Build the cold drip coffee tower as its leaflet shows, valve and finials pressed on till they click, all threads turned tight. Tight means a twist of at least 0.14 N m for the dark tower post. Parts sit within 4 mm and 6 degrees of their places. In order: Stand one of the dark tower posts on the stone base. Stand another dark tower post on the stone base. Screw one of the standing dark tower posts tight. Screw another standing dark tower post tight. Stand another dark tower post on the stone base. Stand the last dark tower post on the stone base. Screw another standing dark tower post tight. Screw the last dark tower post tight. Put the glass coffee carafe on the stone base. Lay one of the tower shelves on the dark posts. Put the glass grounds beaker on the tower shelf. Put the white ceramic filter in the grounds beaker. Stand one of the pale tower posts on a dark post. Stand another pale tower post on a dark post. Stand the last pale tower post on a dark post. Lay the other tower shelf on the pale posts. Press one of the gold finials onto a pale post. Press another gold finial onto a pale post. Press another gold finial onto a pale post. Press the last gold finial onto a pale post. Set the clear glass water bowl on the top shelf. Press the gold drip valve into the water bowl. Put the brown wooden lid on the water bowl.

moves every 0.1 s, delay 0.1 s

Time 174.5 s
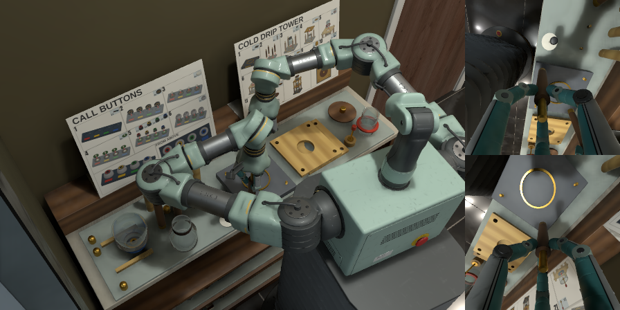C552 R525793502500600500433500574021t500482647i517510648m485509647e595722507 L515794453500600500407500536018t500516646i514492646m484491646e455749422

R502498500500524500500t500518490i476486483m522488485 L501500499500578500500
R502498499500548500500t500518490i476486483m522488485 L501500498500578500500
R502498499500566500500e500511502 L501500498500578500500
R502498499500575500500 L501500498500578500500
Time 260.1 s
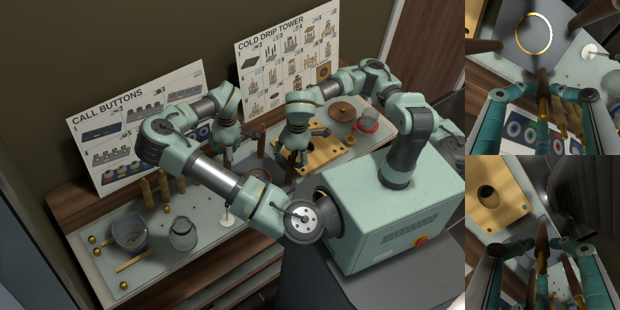C552 R546795473500600500457500410030t500477646i520511646m480511646e603748512 L497795481500600500517500401027t500522645i519489645m482490645e459715426

R501499499500435500500t500498501 L501499499500436500500t500502501i502499501m497498501
R501499500500427500500i501501500m499501500 L501499499500428500500t500503501i503499501m497498501
R501499500500424500500i501501500m499501500e503478502 L501499499500424500500t500503501m497498501e498507500
R501498500500423500500 L501498499500423500500t500502501m498499501
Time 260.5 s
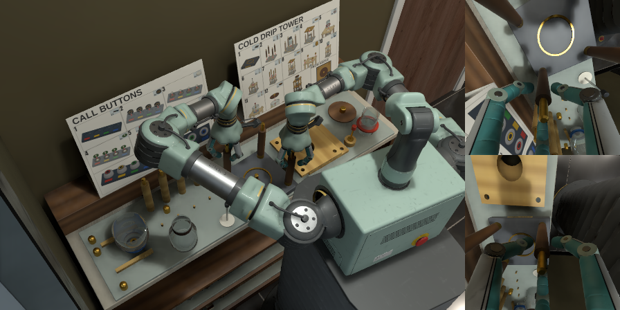C552 R546795473500600500523500403035t500474647i522513647m478513646e604742512 L497796481500600500574500433033t500525646i521488646m479488645e459716425

R501498499500422501500 L502498499500423501500
R502498499500422500500 L502499499500424501500
R502499499500422500500 L502499499500424501500
R502499499500422500500 L501499499500423500500
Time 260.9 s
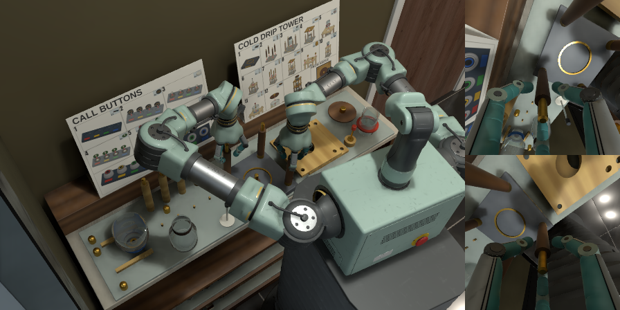C552 R546795473500600500588500453036t500474647i523513647m477513646e604734513 L497796481500600500599500511036t500526646i522487646m477487646e458718425

R501499499500422500500 L501499499500423500500
R501498499500422500500e500482498 L501499499500423500500
R501498500500422500500 L501498500500423500500
R501499500500421500500 L501498500500423501500
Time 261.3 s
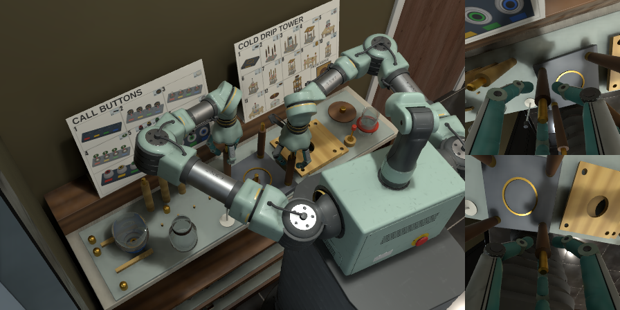C552 R546795473500600500593500536036t500474647i523513647m477513646e604726512 L497796481500600500558500582036t500526646i522487646m477487646e457722425

R501499500500421500500 L501498500500423501500
R501499499500422500500 L502499499500423501500
R502498499500422500500 L502499499500424500500
R502498499499422500500 L502499499500424500500
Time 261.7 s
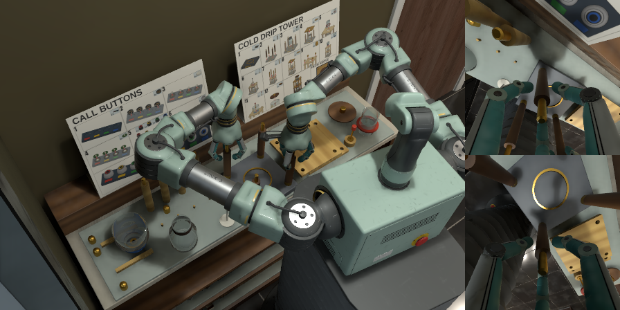C552 R546795473500600500533500594036t500474647i523513647m477513646e603720511 L497796481500600500477500597036t500526646i522487646m477487646e456726424

R502499500500422500500 L501499499500424500500
R501499500500422500500 L501498500500423500500
R501499500500422500500 L501498499500423500500
R501498499500426500500 L501498499500423501500
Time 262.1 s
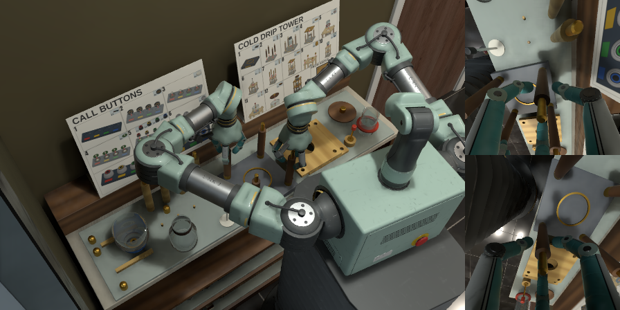C552 R546795473500600500450500587036t500474647i523513647m477513646e603715509 L497796481500600500412500548036t500526646i522487646m477487646e456731424

R501498499500446500500 L501499499500423501500
R501499499500469500500 L502499499500427500500
R502499500500487500500 L502499500500447500500
L501499500500470500500
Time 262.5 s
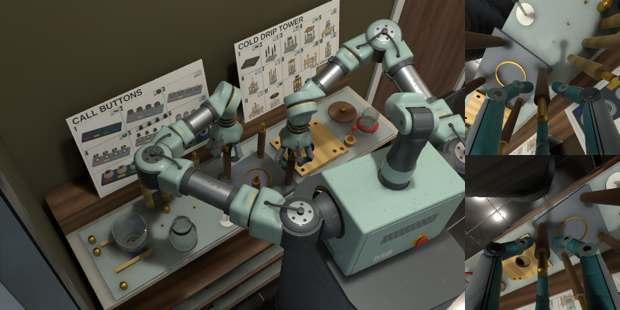C552 R546795473500600500411500546036t500474647i523513647m477513646e602711508 L497795481500600500405500468036t500526646i522487646m477487646e455736424

hold
hold
R501499499 L502498499
hold
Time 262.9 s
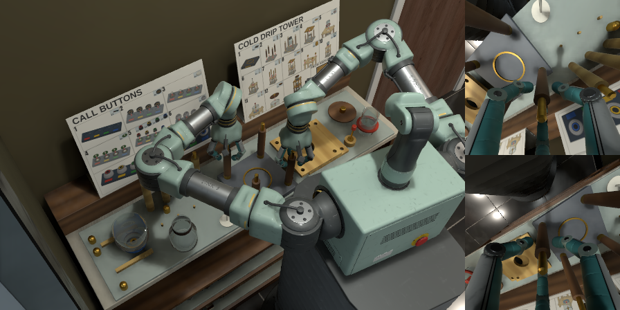C552 R546795473500600500410500544036t500474647i523513647m477513646e603711508 L497796481500600500412500452036t500526646i522487646m477487646e456738424

hold
Rt500509500i493496500m507496500 Lt500492500i494503500m507504500
Rt500512500i490494500m510494500 L501498500500499500500t500489500i491505500m510506500
Rt500511500i490494500m510494500 Lt500489500i490505500m510506500
Rt500503498i495497498m504497498 Lt500497498i496502498m504502498
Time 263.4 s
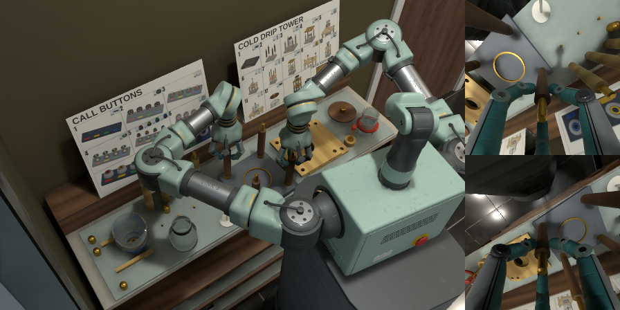C552 R546795473500600500410500544022t500482647i517510647m483510647e602711508 L497795481500600500412500452022t500519647i517490647m484491647e456738424

Rt500514492i484491489m517490489 Lt500487492i484509489m516509489
R501499499500504500500t500522486i475485480m526484480 L501500500500504500500t500477485i472516478m527516478
R501498499500524500500t500519490i479487485m522487485e501508503 L502498499500524500500t500473483i468519474m531518474
R501498499500547500500t500519489i478487485m523486484 L502497499501547500500
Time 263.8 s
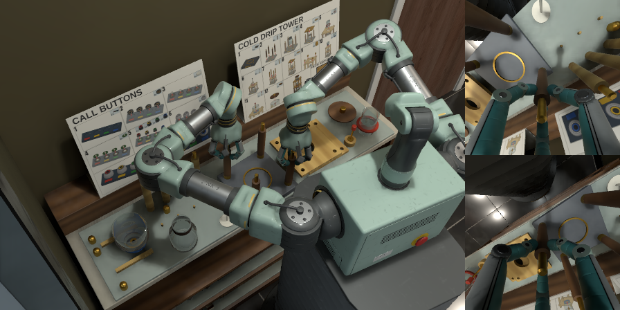C552 R546795473500600500411500546018t500483646i515508646m485509646e602711508 L497796481500600500411500454018t500517645i516491645m486492645e456738424

R501498499500566501500 L502497499501565500500
R501498499500574501500t500522487i474485481m526484481 L502497499500573500500m531517475
R502498499500577500500t500521488i476486483m524485482 L501497499500575500500
R502498499500578500500t500523486i473484480m527483479 L501497499500576500500
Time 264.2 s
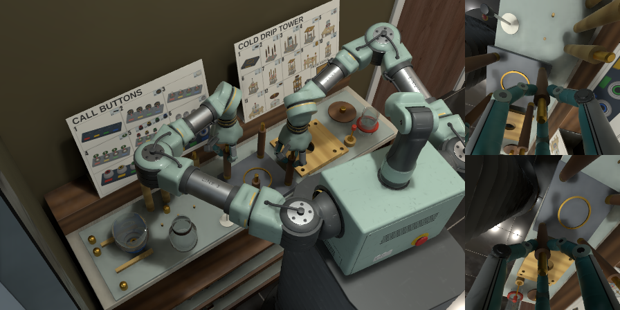C552 R546795473500600500460500592018t500483646i515509645m485509646e603715509 L497796481500600500402500519018t500517645i515491645m486492645e455735424

R502498499500579500500t500526484i470483476m530481475 L501497499500577500500
R502498499500579500500t500527483i468482474m531480474 L501497499501577500500
R502498499500578500500e503520505 L501497499501577500500
R502498499500578500500 L501497499501576500500
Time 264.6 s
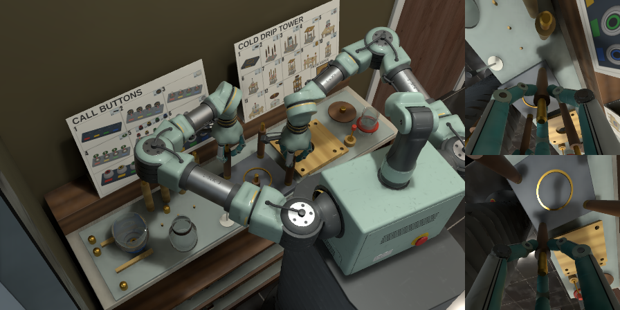C552 R546795473500600500543500590018t500484646i515509645m485509645e604720511 L497796481500600500449500586018t500516645i515490645m486492645e456730424

R502498499500578500500 L501497499500577500500
R502497499500578500500 L501497499500577501500
R502498499500578500500 L500497500500577501500
R502498499500579500500e500524502 L500497500501576500500
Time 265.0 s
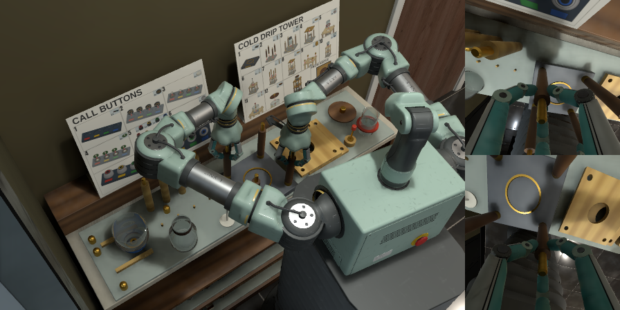C552 R546795474500600500596500526018t500483646i515508645m485509645e604726512 L497796481500600500530500595018t500517645i515491645m485492645e456726424

R502498499500579500500 L500497500500576500500
R501498499500579500500 L500497500500577500500
R502498499500578500500 L501497500500577500500i470520475
R502498498500578500500 L501497500500577500500
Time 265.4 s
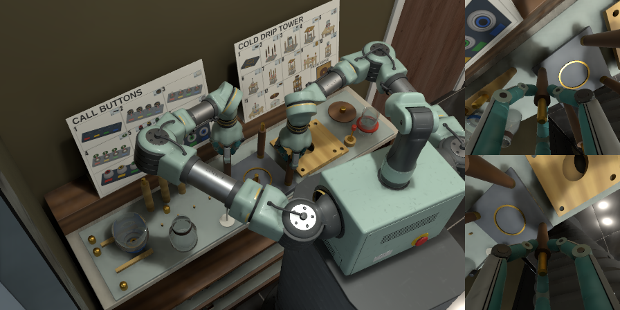C552 R546795474500600500583500444018t500483646i515508645m485509645e605733513 L497796480500600500591500541018t500517645i515491645m485492645e457722425

R501498498500578500500 L501497500501577500500
R501498498500578500500 L501497500501577500500
R501498499500578500500e497528497 L501497500500577500500
R501498499500574500500 L501497501500577500500
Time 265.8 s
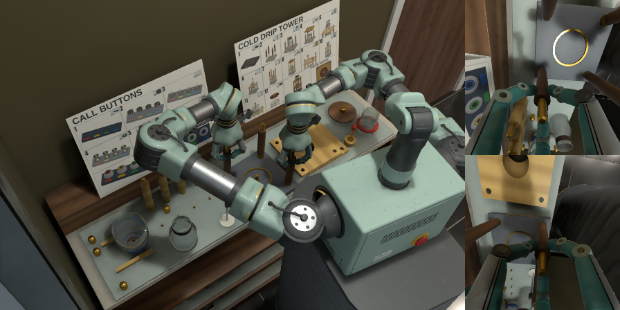C552 R546795474500600500512500401018t500483646i515508645m485509645e604741513 L497796480500600500591500459018t500517645i515491645m485492645e458719425

R502498499499555500500 L501497501500577500500
Rm528477475 L501497500500573500500e505489504
R502497498500513500500i465488474m526475475 L501497500501553500500i470521475m532515475
Ri464489474m524474475 L501497500500531500500
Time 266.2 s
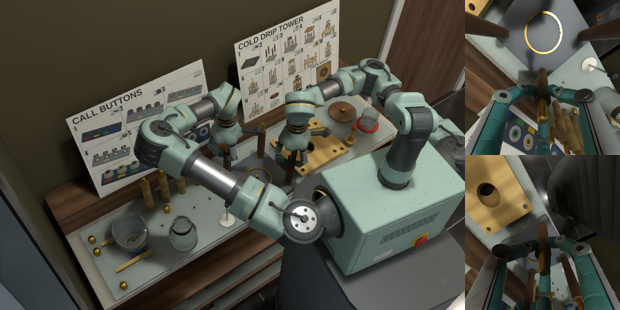C552 R546795474500600500456500410018t500484645i518504645m489513645e604748512 L497796480500600500532500405018t500517645i513490645m484494645e459716425

Li473523475m535512475
Ri464490474m524473475
L500497500501501501500i474525475
Ri463491474m524472475
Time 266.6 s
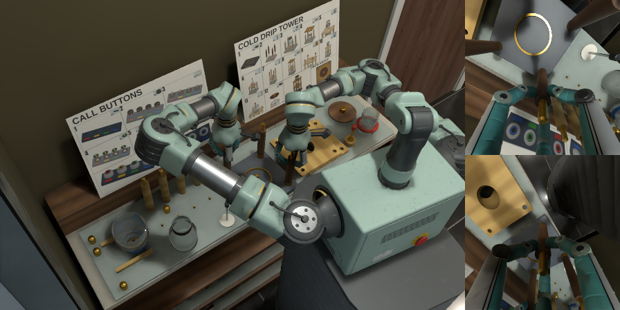C552 R546795474500600500454500411018t500484645i517504645m489512645e603748512 L497796480501600499515499401018t500517645i512489645m483495645e460714426

Li475525475m536510474
Rm523471475
R502497498500501500500 L501497500500501500500
R502497498500503500500t501526483i463492474m523471474 L501497500500503500500i475526475m536510474
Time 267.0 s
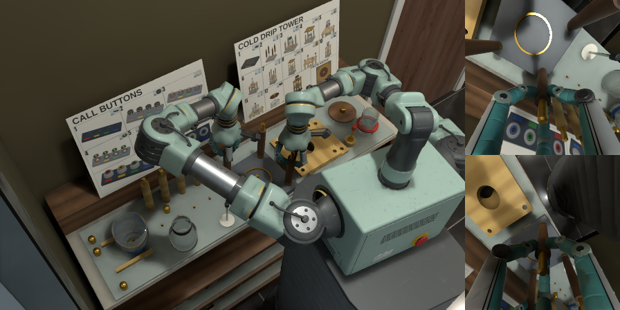C552 R546795474500600500454500411018t500483646i517505645m488512645e603748512 L497796480500600500515500401018t500517645i513489645m484495645e460714426

R502497498500505500500 L501497500500505500500
R502497499500506500500t501527483i463493475m523470474 L501497500501506500500
L501497500501505500500
R502497499500503500500 Lt499474484i475527475m537509474
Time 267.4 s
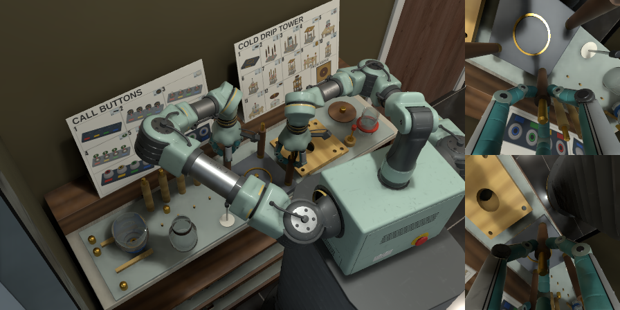C552 R546795474500600500450500413018t500483645i516505645m487511645e603748512 L497796480500600500510500401018t500517645i513490645m484494645e460714426

hold
Rt501527483i463493475m524470473
L501497500500501501500
Lt499474484i476528474m537508474
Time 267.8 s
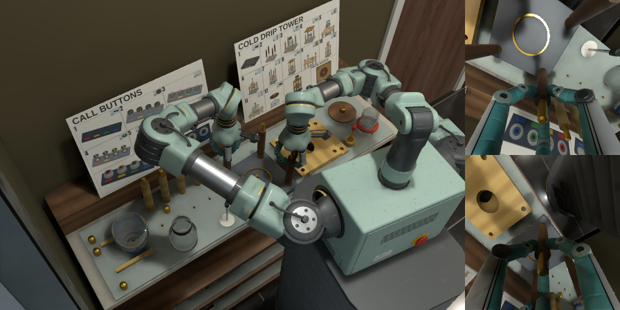C552 R546795474500600500449500414018t500483645i516506645m486511645e603748512 L497796480500600500509500400018t500517645i513490645m484494645e460714425

Rt501527483i463494475m524469473
hold
R501497499500503501500t501527482m524468472 L501497500501503500500
R501497499500505501500t501527482 L501497500501504500500t499474484i476529474m538507474
R501497499500507500500t501527482i463495475 L501497500500506500500
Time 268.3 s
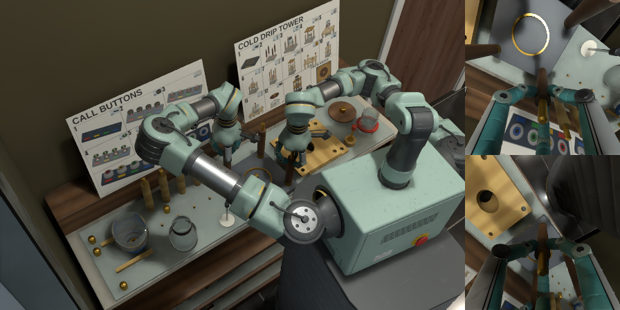C552 R546795474500600500449500414018t500483645i516506645m486510645e603748512 L497796480500600500508500400018t500517645i513490645m484494645e460714426

R501497499500507500500t501527483 L501497500500506500500
Rt501527483 L501497500500505500500
Rt501527483m523467472 Lt499474484i477531474m538505474
Rt501527483i462496475 Lt499474484
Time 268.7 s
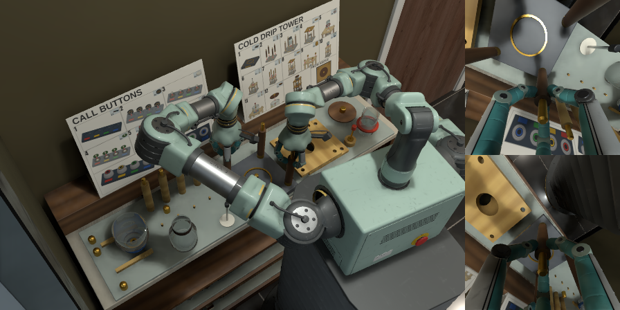C552 R546795474500600500444500417018t500484645i516506645m486511645e603749512 L497796480500600499503499400018t500517645i513489645m484494645e460714426

Rt502527482 Lt499474484
Rt502527482i462497475 Lt499474484
Rt502527483m523466472 Lt499474484i477532473m539504474
Rt501515493i480494489m517482487 Lt499486493i484516488m522502489
Rt500499500i500499500m501500500 Lt500499500i499500500m501500500
Rt500499500i501501500m499501500 Lt500501500i501499500m499500500
R502498499t500498500i501503500m497501500 Lt500502500i503499500m498499500
Rt500498499i502503499m497501499 Lt500503499i503499499m498498499
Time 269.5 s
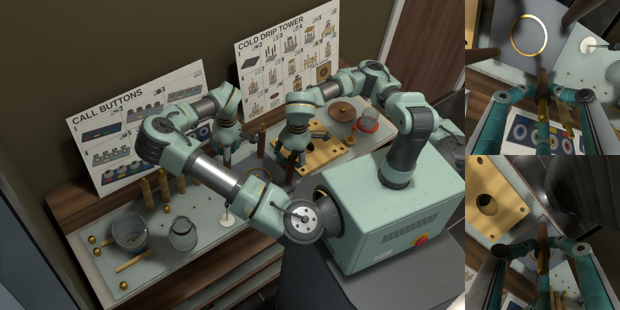C552 R546795473500600500443500418022t500481646i518505646m485512646e603749512 L497796481500600500502500400022t500519646i514488646m482494646e460714426

Rt500495500i504505500m495501500 Lt500504500i505499500m496496500
Rt500494500i504505501m494501501 Lt500505500i506499501m496495501
L501499499t500504501
Ri502503501 Li504500501m498497501
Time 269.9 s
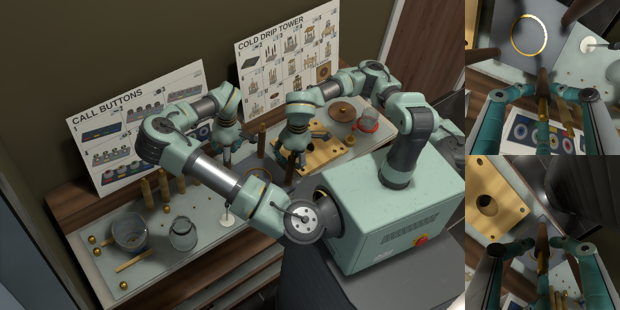C552 R546795473500600500443500418031t500476646i521510646m481513646e603749512 L497796481500600500501500400031t500524646i519487645m479490645e460714426

Rm498500500
Rm499500500
L501499499
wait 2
R501484499t500501500i497499499m502499499 L502485499t500509500i508495500m492495500
R502469500t500504499i493496498m507496498 L502469499t500517500i515491500m486491500
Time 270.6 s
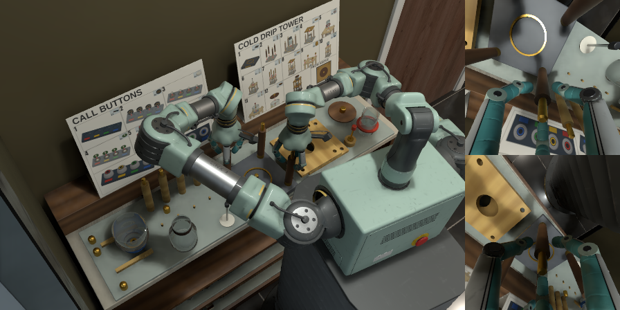C552 R546795473500600500443500418036t500474646i523513647m478513646e603749512 L497796481500600500501500400037t500526646i523487646m477487646e460714426

R507450505t500501500i498499499m502499499 L501448498m487492500
R516441511t500499501i502501501m498501501 L498438493500498500500
R532450525 L488448477500494500500i503498500
R547467538 L478467459500489500500
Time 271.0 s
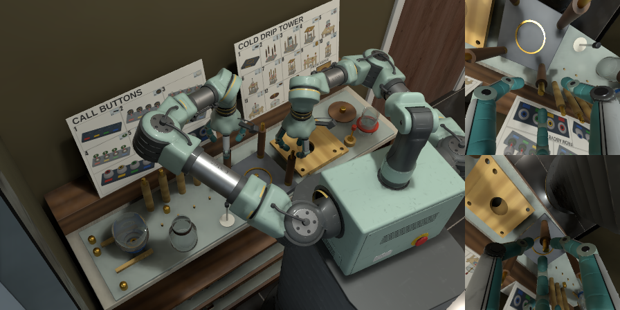C552 R549780476500600500443500418032t500475646i521512646m480512646e604740513 L496781480500600500502500400069t500543646i537479646m464479647e460707422

R558484548 L469493444500485500500
R562493552 L464510437500483500500
R563497553e582498508 L462521434499482500500
R562498552 L462524433499482500500
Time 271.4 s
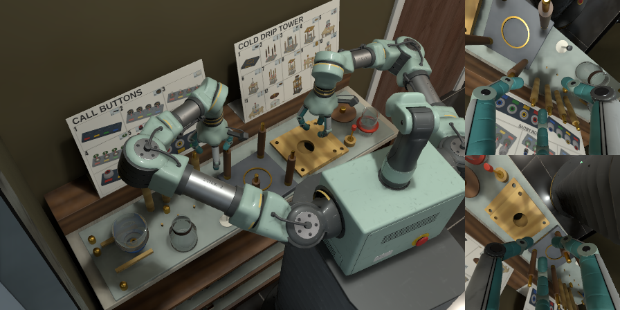C552 R566775491500600500443500418035t500474647i522513647m478513646e625733518 L486778463500600501518501402070t500543646i537478646m463479646e454706404

R557498547 L463526433499482500500
R548498539 L463526434500482501500
R532499526 L464527435500482501500e497552425
R517499513 L466528439499483501500e502555429
